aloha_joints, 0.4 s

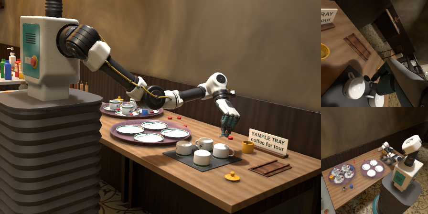R joints 46 17 53 -27 -105 71, 499 -489 914, -26 2 -97, -9 -100 0, 0, tips 15 36 125, 17 51 125, 7 44 68, -10 41 60, -21 40 54. Torso joints 369. Base. Camera -667 -1278 1320, 69 69 -22, 72 -70 5
[0.796, 0.300, 0.930, -0.479, -1.834, 1.241, 0.00, 0.015, 0.036, 0.125, 0.017, 0.051, 0.125, 0.007, 0.044, 0.068, -0.010, 0.041, 0.060, -0.021, 0.040, 0.054, 0.369, 0.000, 0.000, 0.000]

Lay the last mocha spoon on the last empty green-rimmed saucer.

[0.793, 0.295, 0.940, -0.485, -1.841, 1.239, 0.00, 0.016, 0.043, 0.123, 0.017, 0.048, 0.124, 0.006, 0.044, 0.067, -0.010, 0.041, 0.060, -0.021, 0.040, 0.054, 0.369, -0.003, 0.026, 0.000]
